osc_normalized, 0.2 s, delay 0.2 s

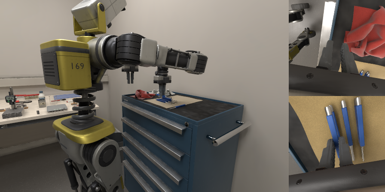R 459 -115 448, 0 0 -100, 95 -32 0, 10. L 411 121 516, 1 0 -100, 95 -31 0, 16. Base. Camera -308 -557 614, 78 60 -20, 61 -79 0

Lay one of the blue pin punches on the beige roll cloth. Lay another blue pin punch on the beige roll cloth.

[-0.002, -0.004, -0.046, 0.000, 0.000, 0.000, 0.99, 0.000, 0.000, 0.000, 0.000, 0.000, 0.000, 0.70, 0.000, 0.000, 0.000]
